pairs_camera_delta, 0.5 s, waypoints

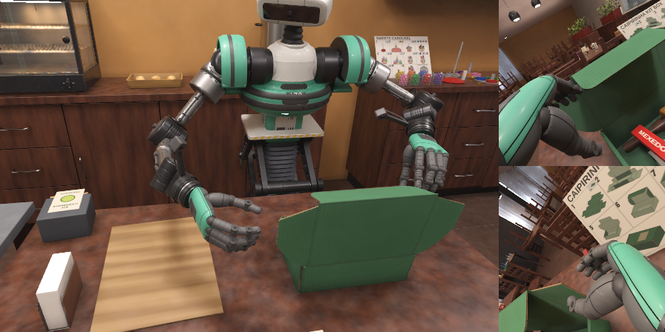R 8 103 621, 99 16 1, -9 60 -79, 41, tips 15 19 124, 21 75 126, 4 75 125, -13 76 122, -27 78 109. L 374 43 759, -27 96 -5, 8 7 99, 83, tips 15 0 125, 21 -102 126, 4 -94 125, -13 -94 122, -27 -90 109. Base. Camera 1331, 2 -90 -44

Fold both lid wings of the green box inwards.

R: position x=+0 y=+1 z=+0 grip=+1 thumb thumb_x=+0 thumb_y=-1 thumb_z=+0 index index_x=+0 index_y=+0 index_z=+0 middle middle_x=+0 middle_y=-1 middle_z=+0 ring ring_x=+0 ring_y=+1 ring_z=+0 little little_x=+0 little_y=+0 little_z=+0 | L: position x=+85 y=+21 z=-10 rotation rx=+16.8 ry=-11.3 rz=+26.0 grip=-23 thumb thumb_x=+0 thumb_y=-12 thumb_z=-1 index index_x=+0 index_y=+1 index_z=+0 middle middle_x=+0 middle_y=+10 middle_z=+0 ring ring_x=+0 ring_y=+6 ring_z=+0 little little_x=-1 little_y=+0 little_z=+0 | base forward=+0 left=+0 turn_left=+0.0
